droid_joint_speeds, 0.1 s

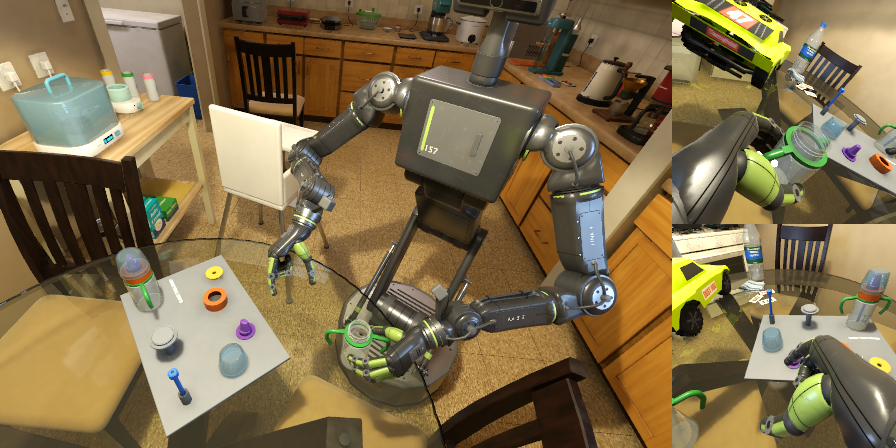R joints 23 41 -40 118 14 -66 95, 505 -145 113, 30 52 -80, 87 -49 1, 52, tips 15 1 125, 15 92 125, 6 43 74, -10 41 65, -22 39 59. L joints 18 34 -48 98 9 -17 103, 503 45 59, 23 -88 -42, -97 -26 0, 53, tips 15 -13 124, 21 -81 125, 4 -81 125, -12 -78 121, -28 -76 109. Torso joints 423. Base. Camera 855 182 693, -65 -42 -64, -60 80 8

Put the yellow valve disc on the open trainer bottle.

[-0.43, 0.48, 0.41, -0.09, 0.13, 0.54, 0.19, 0.46, 0.000, 0.000, 0.000, 0.000, 0.000, 0.000, 0.000, 0.000, 0.000, 0.000, 0.000, 0.000, 0.000, 0.000, 0.000, 0.00, 0.00, 0.00, 0.00, 0.00, 0.00, 0.00, 0.60, 0.000, 0.000, 0.000, 0.000, 0.000, 0.000, 0.000, 0.000, 0.000, 0.000, 0.000, 0.000, 0.000, 0.000, 0.000, -0.001, 0.000, 0.000, 0.00]
